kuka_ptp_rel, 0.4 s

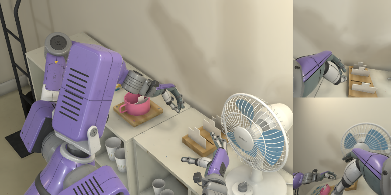R joints 42 52 10 131 -76 46 -133, 425 -132 1180, -4 98 -20, 95 10 28, 96, tips 15 -12 123, 21 106 124, 4 106 125, -13 107 122. L joints -4 129 27 123 -124 39 -51, 560 209 1059, 32 -46 -82, -84 -54 -2, 8, tips 15 -35 125, 24 -58 125, 6 -59 125, -10 -40 66. Torso joints 403. Camera -196 -1050 2168, 36 73 -58, 88 -48 -5

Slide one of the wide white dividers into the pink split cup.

R: PTP_REL {A1 -0.02, A2 -0.03, A3 -0.08, A4 0.00, A5 -0.06, A6 -0.03, A7 -0.01}
L: PTP_REL {A1 -6.26, A2 6.88, A3 2.99, A4 -8.63, A5 12.65, A6 -15.37, A7 -18.78}
L: GRIP(7.8)
